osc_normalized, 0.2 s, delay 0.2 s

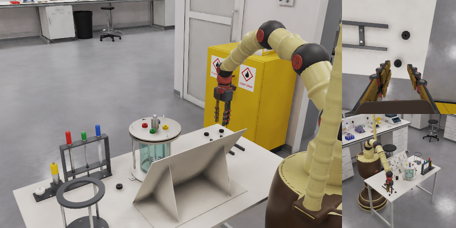R 743 -204 74, -2 1 -100, 99 13 -2, 44. Base. Camera -375 920 810, 74 -53 -41, -58 -82 1

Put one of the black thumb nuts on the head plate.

[-0.006, -0.004, -0.058, -0.006, -0.005, 0.011, 0.33, 0.000, 0.000, 0.000]
